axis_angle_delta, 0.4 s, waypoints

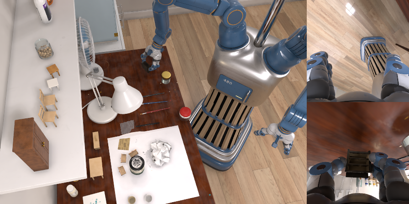R 249 -497 64, 49 -11 -86, 23 97 0, 44, tips 0 -33 115, 15 31 117, -15 35 117. L 406 271 211, 0 0 -100, 0 -100 0, 115, tips 0 72 116, 15 -71 117, -15 -71 117. Camera 1139 87 1292, -47 -28 -84, -55 83 3

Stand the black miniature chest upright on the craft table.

right position: -0.5 0.0 -2.0; rotation: -0.22 -0.96 0.16 14.2; gripper: 2.9; thumb: 0.0 0.5 -0.1; index: -0.1 -0.3 -0.1; middle: 0.3 -0.8 -0.2
left position: -0.1 -0.1 0.0; rotation: 0.64 -0.77 -0.04 0.1
